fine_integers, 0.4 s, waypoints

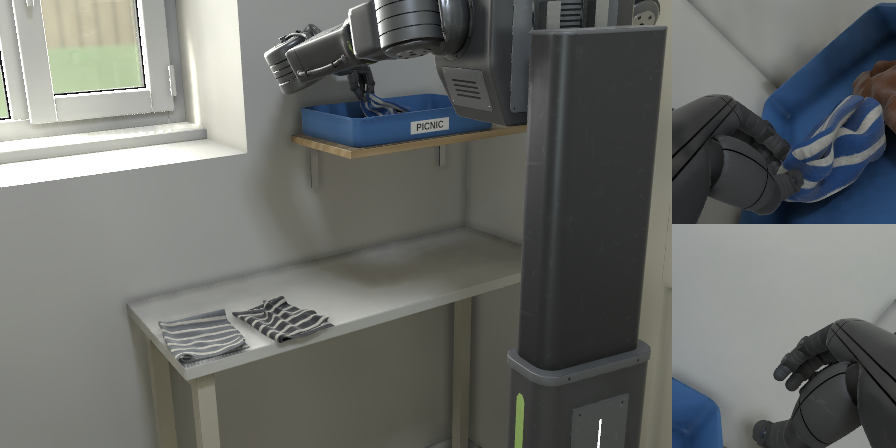R 598 -217 1303, 67 -7 -74, 74 -8 67, 35, tips 12 16 104, 17 63 105, 3 63 105, -10 63 102, -23 65 92. L 655 10 1212, 10 -33 -94, -27 90 -34, 1, tips 14 -36 102, 17 -50 105, 4 -49 105, -11 -44 102, -24 -47 92. Base. Camera -929 761 1420, 88 -37 -29, -40 -92 -3
59774,-21737,130294,18719,16876,6538,3454,1235,1589,10419,1750,6301,10526,328,6305,10536,-1032,6338,10243,-2309,6488,9198,65471,963,121246,-4365,30150,-5275,65,1439,-3616,10193,1714,-4998,10496,363,-4884,10460,-1066,-4422,10235,-2363,-4680,9161,0,0,0

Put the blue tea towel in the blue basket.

59768,-21721,130299,18723,16876,6539,3460,1258,1631,10422,1746,6356,10524,331,6309,10533,-1029,6345,10241,-2296,6429,9195,65512,1975,120613,-4163,30132,-5645,0,1395,-4534,9767,1733,-4136,10180,394,-4547,10344,-1066,-4456,10233,-2349,-4760,9162,4,-4,0
